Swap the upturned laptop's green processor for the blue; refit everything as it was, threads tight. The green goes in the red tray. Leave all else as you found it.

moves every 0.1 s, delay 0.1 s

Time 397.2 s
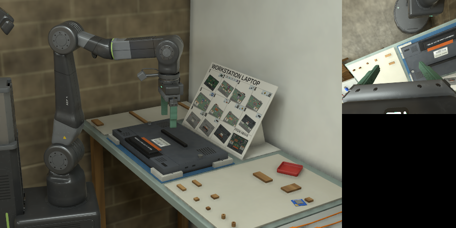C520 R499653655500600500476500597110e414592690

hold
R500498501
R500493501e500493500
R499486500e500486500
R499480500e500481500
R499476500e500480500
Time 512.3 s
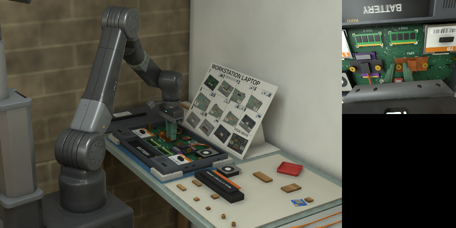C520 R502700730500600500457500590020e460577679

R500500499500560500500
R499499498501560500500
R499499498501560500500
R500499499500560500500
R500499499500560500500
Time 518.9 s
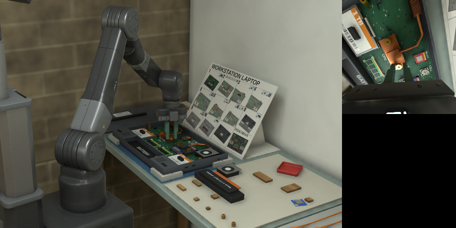C520 R502700730500600500599500513020e460577678

R499499499
hold
hold
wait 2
R500499499500475500500
R500499499500450500500
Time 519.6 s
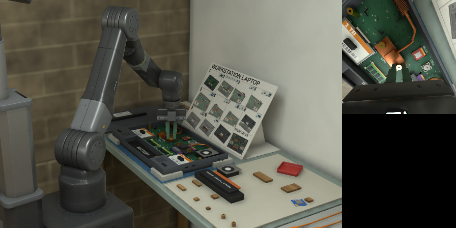C520 R502700730500600500600500502014e460577679

R500499499500441500500
R500499499500440500500
R500499499500440500500
R500499499500440500500
R500499499500440500500
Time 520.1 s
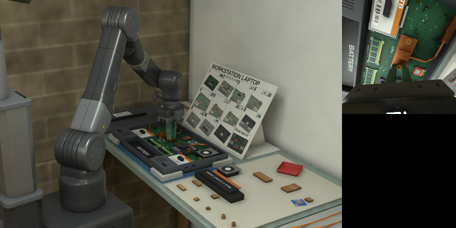C520 R502700730500600500559500581014e460577679

R500499499500440500500
R500499499500440500500
R500499499500440500500
R500499499500440500500
R500499499500440500500
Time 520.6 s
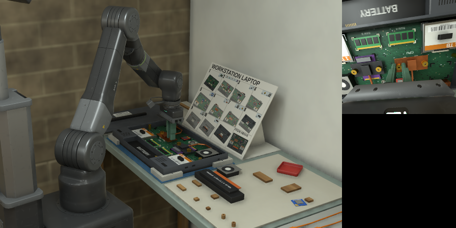C520 R502700730500600500444500583014e460577678

R500499500500440500500
R500499500500440500500
R500499500500440500500
R500499500501440500500
R500499500501440500500
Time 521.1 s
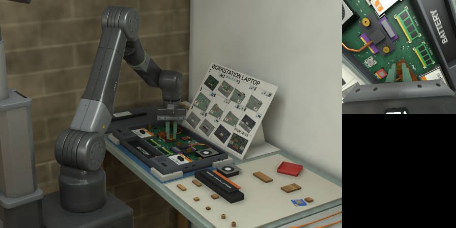C520 R502700730500600500401500485014e460577679

R500499500501440500500
R500499500500440500500
R499499500500440500500
R499499499501440500500
R499499499501440500500
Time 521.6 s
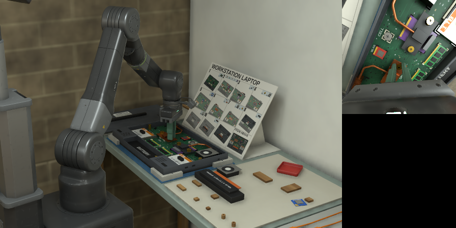C520 R502700730500600500470499405014e460577679

R499499499501440500500
R499499499500444500510
R499499499500465500506
hold
R499499499501498500500
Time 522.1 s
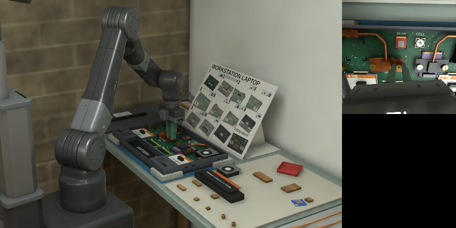C520 R502700730500600499562500421014e460577679

R500499499
hold
R500499499500505500500
R500499499500525500500
R500499499500547500500
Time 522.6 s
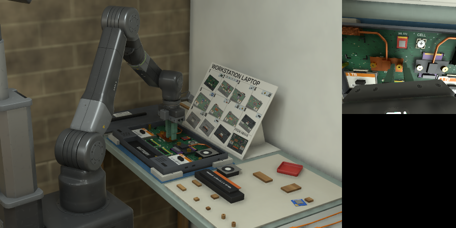C520 R502700730500600500561500421020e460577678

R500499499500558500500
R500499499500560500500
R499500499500560500500
R499500499500560500500
R500499498500560500500
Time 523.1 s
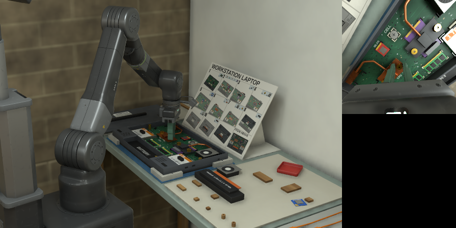C520 R502700730500600500466500406020e460577678

R500499498500560500500
R500499499500560500500
R499499499500560500500
R500499499500560500500
R500499499500560500500
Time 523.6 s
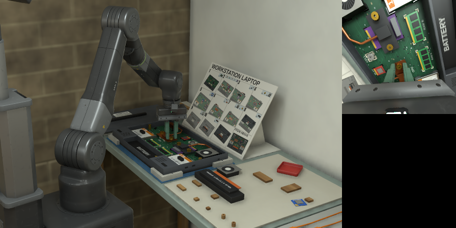C520 R502700730500600500401500490020e460577678

R500499499500560500500
R499499499501560500500
R499500499501559500500
R500499499500559500500
R500499499500560500500
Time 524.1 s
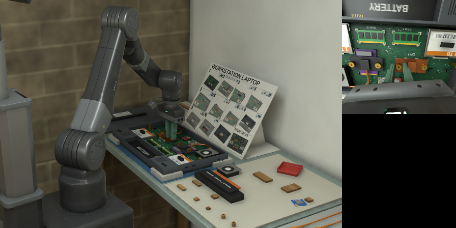C520 R502700730500600500447500585020e460577678

R500499499500560500500
R499499498500560500500
R500499499501560500500
R500500499501560500500
R500500499500560500500
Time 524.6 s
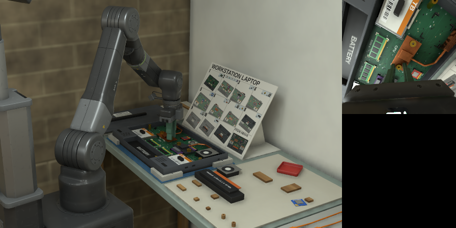C520 R502700730500600500553500585020e460577678

R500499499500560500500
R499499499500556500480
R499499498500535500500
R500499498500513500500
hold
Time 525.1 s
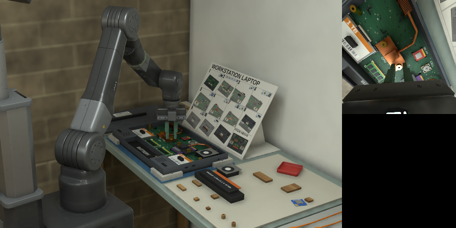C520 R502700730500600500600500504015e460577679

hold
hold
R500499499500475500500
R500499499500450500500
R500499499501440500500
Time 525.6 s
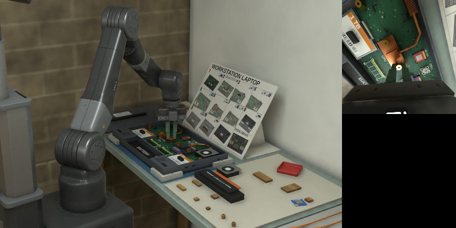C520 R502700730500600500596500526014e460577679

R500499499501440500500
R500499499500440500500
R500499499500440500500
R500499499500440500500
R501499499500440500500
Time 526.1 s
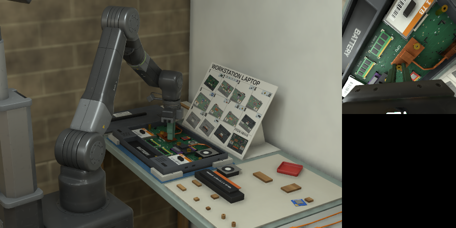C520 R502700730500600500518500598014e460577678

R501499499500440500500
R501498499500440500500
R500498499501440499500
R500498500501440499500
R500497500500440500500
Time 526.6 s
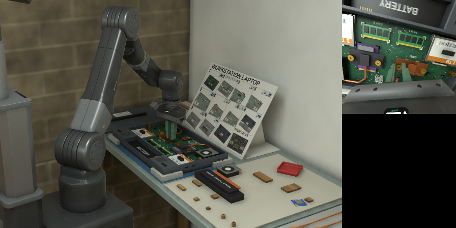C520 R502700730500600500419500559014e460577678

R500497500500440500500
R500496500501440500500
R500496500501440500500
R500496500501440500500
R500496500501440500500
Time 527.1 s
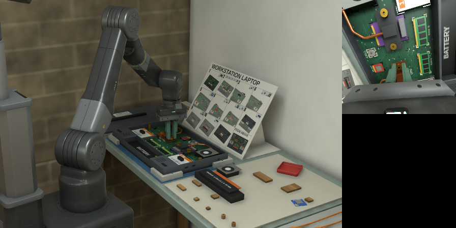C520 R502700730500600499412500453014e460577678

R500496500501440500500
R499496499500440500500
R499499499500440500500
R500500499500440500500
R500500499500441500500
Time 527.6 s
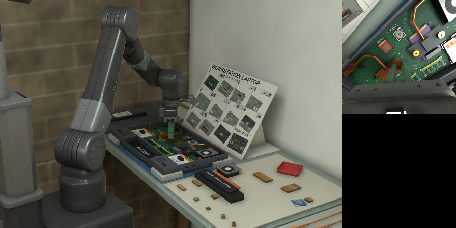C520 R502699730500600500493500400014e460577678

R500499498500445500500
R499499498500465500500
R499499499500487500500
hold
hold
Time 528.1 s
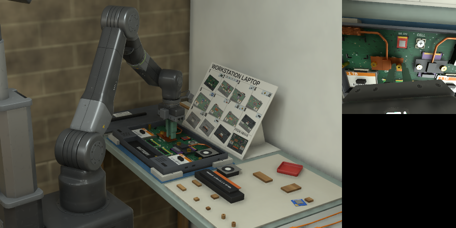C520 R502699730500600500563500423014e460577678

R502489497501503500500
R505479494501507500500
R512477488500520500500
R520484482500533500500
R526490477500540500500
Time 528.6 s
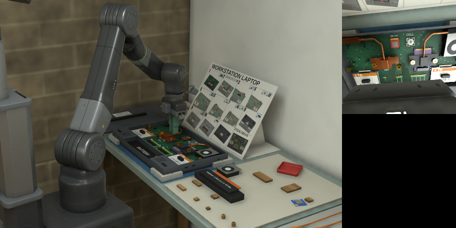C520 R505693728500600500551500414014e460574674

R528494475500543500500
R528496475500544500500
R528498475500545500500
R528499475499545500500
R528499476499544500500
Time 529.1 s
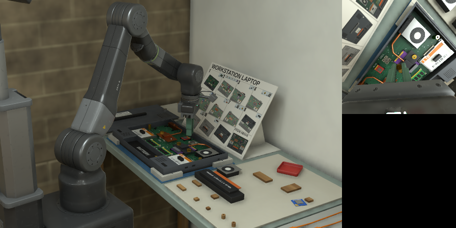C520 R521690714500600501466500406014e466572667

R528499476500544500500
R527499475500544500500
R527500475500544500500
R528500476499545499500
R528499476499545499500
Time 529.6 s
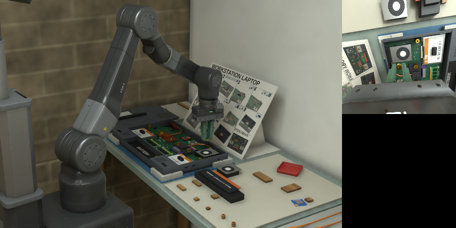C520 R536690701499600500407500462014e474573663

R528499476500544500500
R527500475500544500500
R527502476500545500500
R527506476500545500500
R527511476500543500500
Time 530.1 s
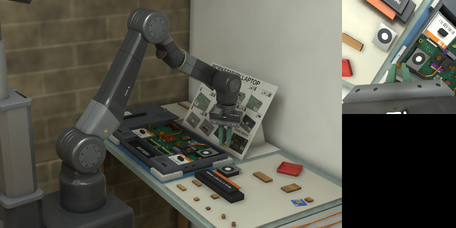C520 R552691688499600500410499544014e483576658

R524518478500539499500
R520525482500532499500
R512525490500520500500
R504520496500508500500
R500514499
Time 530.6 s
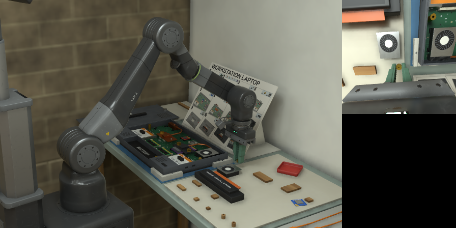C520 R562701680499600500446499584014e494583657

R499509499
R499506500
R499503500
hold
hold
R499500500500501500514
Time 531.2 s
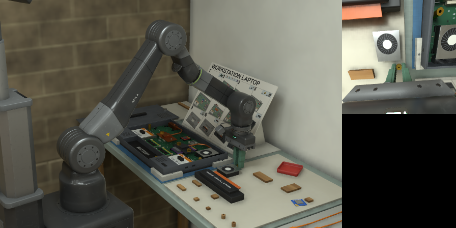C520 R562706680500600500447500585014e496585658

hold
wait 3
R499499499
hold
hold
hold
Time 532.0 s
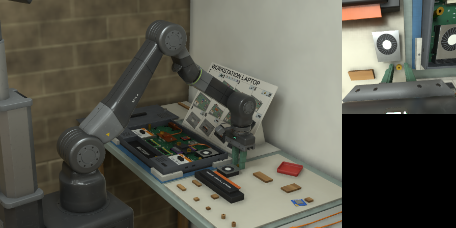C520 R562706680500600500448500586028e497585658

hold
hold
R498499501
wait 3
R499489500
R498477501500501500492
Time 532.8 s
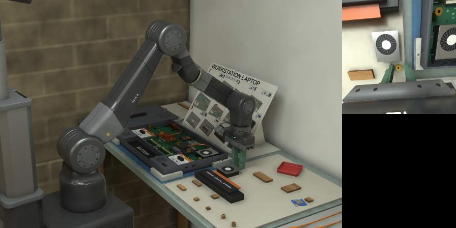C520 R562706680500600500448500586028e496585659

R491469507500506500500
R483468514500513500500
R473474524500521500500
R466482531500527500500
R463490535500530500500
